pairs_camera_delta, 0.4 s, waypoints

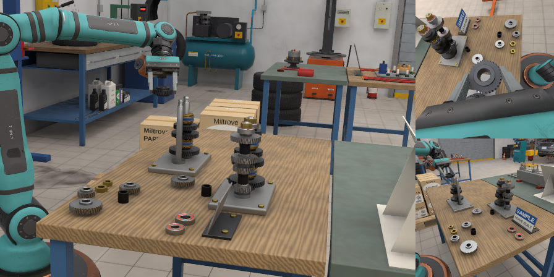R -145 -160 1839, 6 85 -52, -99 -1 -13, 66. Base. Camera 536, 5 -97 -23

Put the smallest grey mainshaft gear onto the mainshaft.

position x=+69 y=-15 z=+79 rotation rx=-0.3 ry=+0.0 rz=-0.1 grip=-12 | base forward=+0 left=+0 turn_left=+0.0
